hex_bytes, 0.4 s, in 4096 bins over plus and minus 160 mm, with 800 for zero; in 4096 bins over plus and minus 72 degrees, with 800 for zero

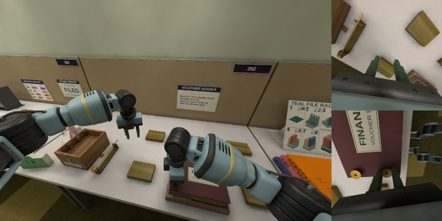R 38 468 243, 0 100 0, -3 0 -100, 26. L -169 407 425, 1 100 0, 97 -1 25, 40. Base. Head 12 31. Camera 1336, 0 52 86, 100 0 0

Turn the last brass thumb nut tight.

7F77FC7DB8007FE7F3A3F800800800800800800A1E800800800800800
